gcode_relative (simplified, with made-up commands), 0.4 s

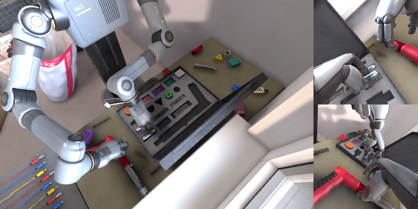R 550 -285 68, 0 1 -100, 1 100 1, 50, tips 17 13 124, 27 80 125, 6 80 124, -13 40 67. L 523 -126 52, 0 1 -100, -100 0 0, 13, tips 17 -31 124, 25 -60 124, 6 -62 125, -13 -42 57. Base. Camera 793 -199 758, -39 24 -89, 63 77 -7

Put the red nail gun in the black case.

T1 G91 G1 X0.1 Y-0.5 Z-1.7 A-0.1 B-0.1 C0.2 S50.6
T2 G91 G1 X0.1 Y-0.1 Z-9.0 A0.0 B0.0 C0.0 S0.4
T2 M100 (middle) 0.0 1.0 -0.9
